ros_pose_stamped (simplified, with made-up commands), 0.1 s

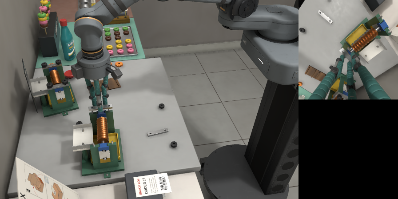R 692 64 151, 0 0 -100, -1 100 0, 25. Base. Camera 649 866 821, -12 -76 -64, -99 16 0
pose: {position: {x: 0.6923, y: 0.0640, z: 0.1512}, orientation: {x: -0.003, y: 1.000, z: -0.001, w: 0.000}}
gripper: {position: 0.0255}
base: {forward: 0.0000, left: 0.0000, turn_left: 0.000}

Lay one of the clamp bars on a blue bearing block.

pose: {position: {x: 0.6922, y: 0.0640, z: 0.1480}, orientation: {x: -0.003, y: 1.000, z: -0.001, w: 0.000}}
gripper: {position: 0.0194}
